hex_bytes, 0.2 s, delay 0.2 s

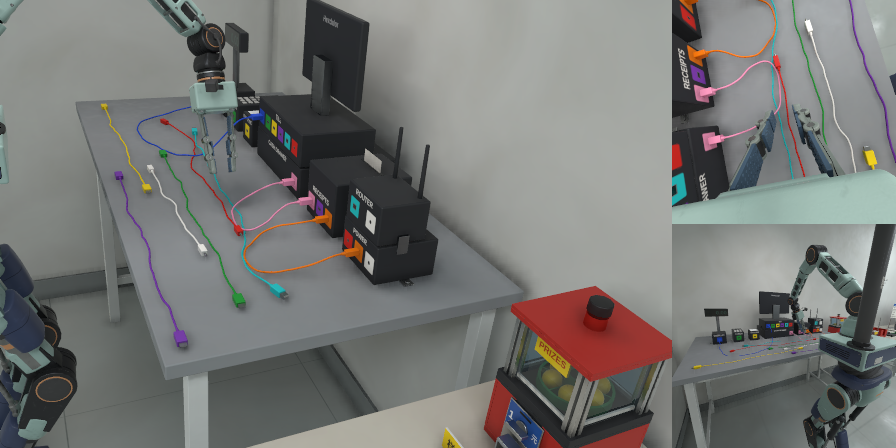R -215 591 1410, 19 90 -39, -91 1 -42, 32. Base. Camera 1547, 4 46 89, 100 -8 0

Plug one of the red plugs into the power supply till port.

800800800800800800C48800685800
